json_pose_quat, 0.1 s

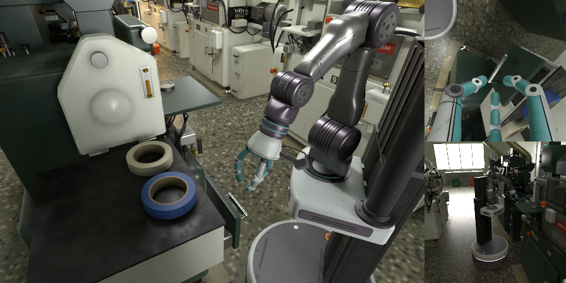R 239 248 875, 24 33 -91, 59 69 41, 29, tips 0 -22 123, 18 11 123, -18 10 123. Camera 148 678 1287, 32 -76 -57, -93 -38 -2
{"arm": {"position": [0.239, 0.248, 0.875], "rotation": [0.058, 0.335, 0.918, 0.202], "gripper": 0.029, "thumb": [0.000, -0.022, 0.123], "index": [0.018, 0.011, 0.123], "middle": [-0.018, 0.010, 0.123]}}

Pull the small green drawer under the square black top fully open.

{"arm": {"position": [0.239, 0.249, 0.870], "gripper": 0.030, "index": [0.019, 0.011, 0.123]}}
